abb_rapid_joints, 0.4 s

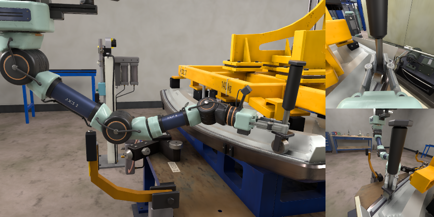R joints 12 50 58 -57 -38 -125, 755 -283 307, 73 -68 -7, -68 -73 -4, 15. Torso joints 102. Base. Camera 244 -962 538, 21 95 -23, 98 -21 2
MoveAbsJ [12.1,50.0,58.0,-56.7,-37.6,-125.1], vmax, fine, tool0;
g_MoveTo 15.1;
Set_torso [102.5];
Set_base [0.0,0.0,0.0];

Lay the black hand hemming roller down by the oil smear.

MoveAbsJ [12.0,49.5,60.1,-54.2,-39.7,-128.5], vmax, fine, tool0;
g_MoveTo 0.0;
Set_base [-0.1,0.0,0.0];
